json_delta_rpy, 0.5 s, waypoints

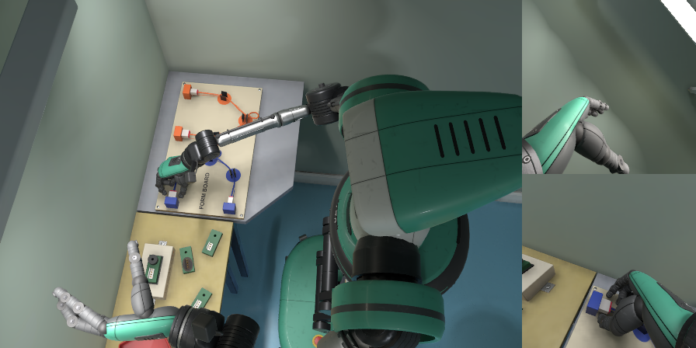R 547 -163 42, 6 36 -93, 99 -10 2, 19, tips 15 23 125, 16 71 126, 6 43 73, -10 41 66, -21 39 59. L 461 217 702, 65 -76 2, -76 -65 0, 96, tips 15 12 123, 21 -106 124, 4 -106 125, -13 -107 122, -28 -104 102. Base. Camera 181 371 1440, 8 -40 -91, -99 -9 -4

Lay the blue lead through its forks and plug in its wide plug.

{"right": {"position": {"x": -19.8, "y": -10.1, "z": 37.8}, "rotation": {"roll": 0.2, "pitch": 0.1, "yaw": -5.6}, "thumb": {"thumb_x": -0.7, "thumb_y": 0.2, "thumb_z": 0.0}, "index": {"index_x": -0.1, "index_y": 0.3, "index_z": -0.2}, "middle": {"middle_x": -0.1, "middle_y": 0.2, "middle_z": 0.3}, "little": {"little_x": 0.4, "little_y": 0.1, "little_z": 0.3}}, "left": {"position": {"x": -0.1, "y": 0.0, "z": 0.0}}, "base": {"forward": -0.2, "left": 0.2, "turn_left": 0.0}}
